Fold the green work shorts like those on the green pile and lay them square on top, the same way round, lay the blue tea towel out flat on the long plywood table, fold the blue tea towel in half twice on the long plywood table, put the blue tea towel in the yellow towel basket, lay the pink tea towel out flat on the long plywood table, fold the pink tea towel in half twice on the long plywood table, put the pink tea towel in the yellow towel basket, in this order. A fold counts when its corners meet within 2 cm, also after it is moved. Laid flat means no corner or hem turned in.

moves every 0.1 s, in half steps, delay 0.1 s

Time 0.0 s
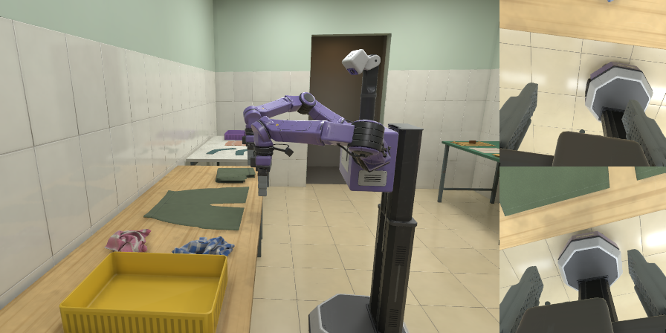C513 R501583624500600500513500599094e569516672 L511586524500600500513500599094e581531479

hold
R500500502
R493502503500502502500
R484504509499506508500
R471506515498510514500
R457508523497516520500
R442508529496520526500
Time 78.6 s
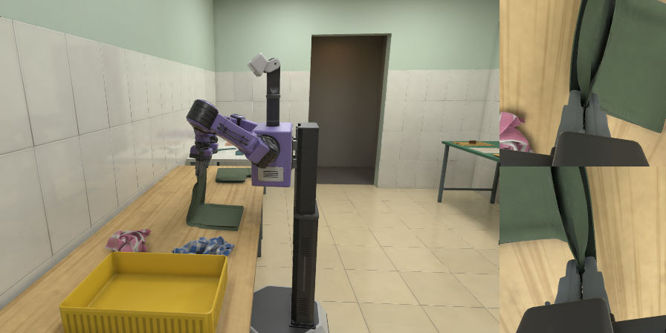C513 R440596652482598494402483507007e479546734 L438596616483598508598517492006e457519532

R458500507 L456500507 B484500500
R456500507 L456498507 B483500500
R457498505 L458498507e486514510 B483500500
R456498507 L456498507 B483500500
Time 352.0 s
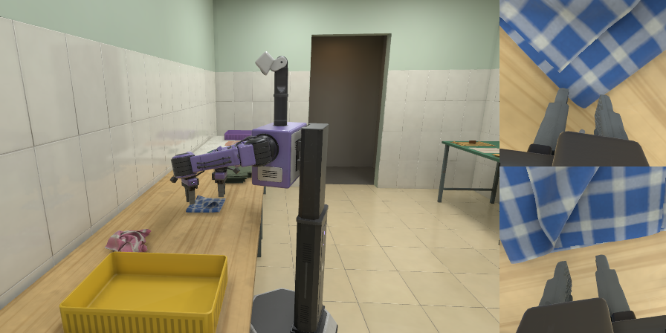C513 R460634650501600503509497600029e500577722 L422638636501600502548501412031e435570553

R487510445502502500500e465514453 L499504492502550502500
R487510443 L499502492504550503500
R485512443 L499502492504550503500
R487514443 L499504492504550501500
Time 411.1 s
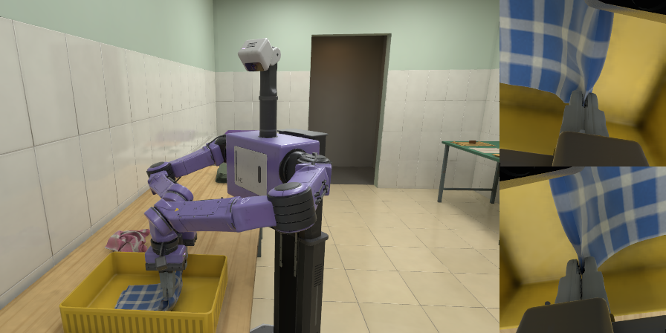C513 R446630471500600500400500505006e413577548 L444630438500600500600500496003e520556408

R510512500e507512495 L510512500500502500500
R510512500500502500500 L510512500
R510512500500502500500 L508512499500502502500
R510512500500504500500 L508512501
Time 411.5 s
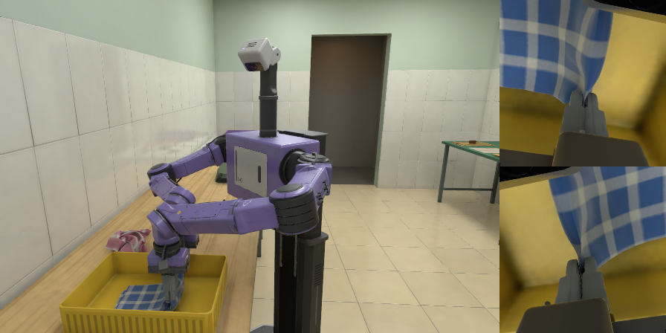C513 R447632471500600500400500505006e413579548 L446632438500600500600500495003e521557408

R510512500 L508512501500502500500
R510512500 L508512499500502500500
R510512500500502500500 L508512499
R510512500 L508512499500502500500
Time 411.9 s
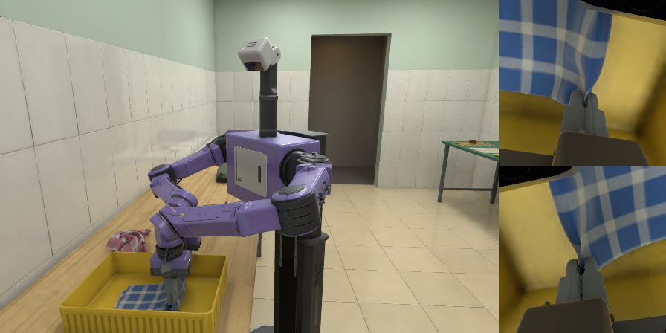C513 R449634471500600500400500507006e414580547 L447634438500600500600500494003e522558408

R510512500500502500500 L508512499500502500500
R510512500 L508512499
R510512500500502500500 L508512499500502500500
R510512500 L508512499
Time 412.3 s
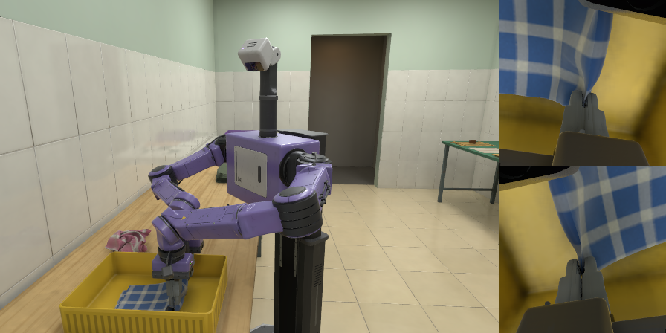C513 R450636471500600500400500508006e415581547 L448636438500600500600500493003e523559407

R510512500500502500500 L508512499500502500500
R510512500 L508512501500502500500
R510514500500502500500e507512497 L506514501
R510514500e507512497 L506514501500502500500
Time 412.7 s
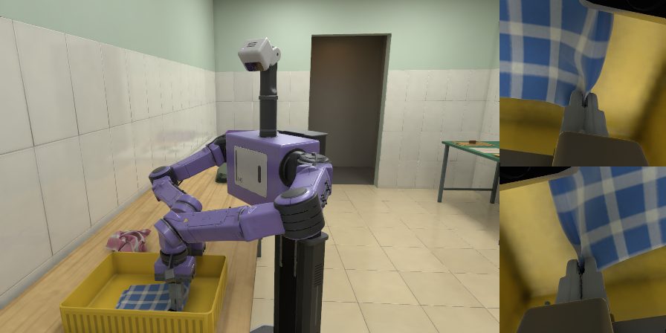C513 R452638471500600500400500509006e416582546 L449638438500600500600500492003e524560407

R510514500500502500500e507512497 L506514499500502500500
R508512499500502500500e507510497 L508512499
R508512499 L508512499500502500500e506512499
R510512500500502500500 L508512499
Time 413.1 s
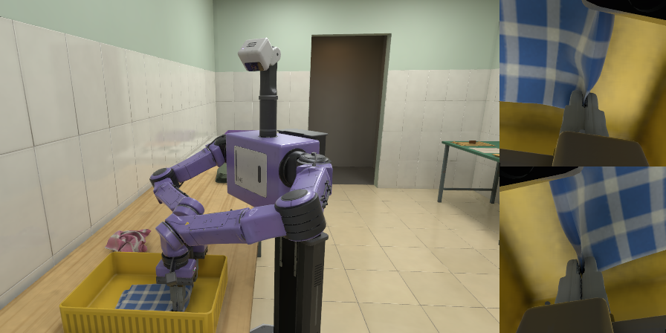C513 R453640470500600500400500510006e416583546 L450640438500600500600500491003e524560407

R510512500500502500500 L506514499500504500500
R510514500500504500500 L506512499
R508514499 L506512501
R508514499 L508514501500502500500
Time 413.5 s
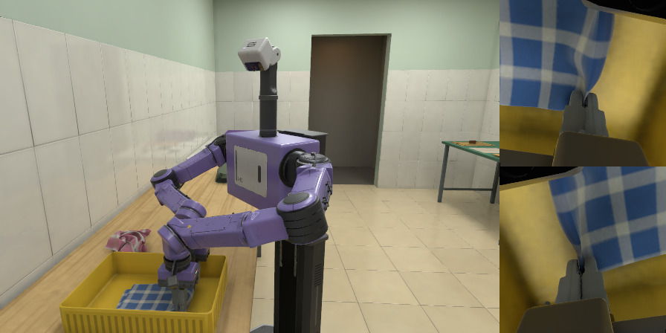C513 R455642470500600500401500511006e417584545 L451642437500600500599500489003e526562407

R508512499500502500500 L506514501500502500500
R508512499 L506514499
R506510499500502500500 L504510499500502500500
hold
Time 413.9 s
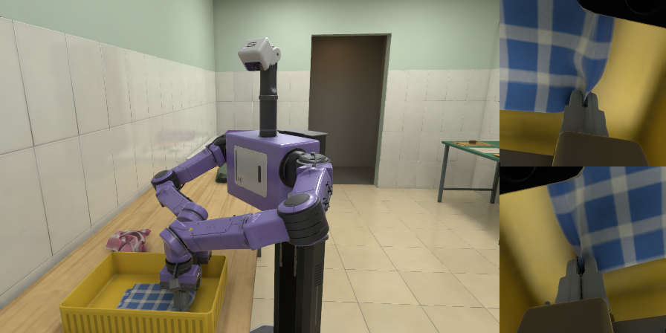C513 R456644470500600500401500512006e418585545 L452644437500600500599500488003e526563407

R502504500
hold
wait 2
R502502500500500500505 L502504500500500500505
R502504500500500500507 L502506500500500500509
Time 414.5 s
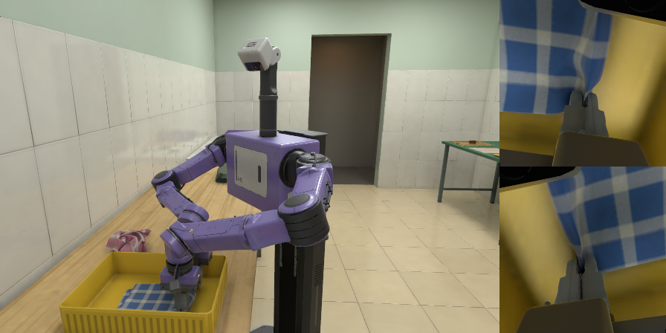C513 R456644470500600500401500512006e418585545 L452644437500600500599500488003e526563407

R502506500 L502508500
R502506500500498500507 L502506500498500500508
R506504501 L508504499
R512502500500498500508 L514502498500498500508
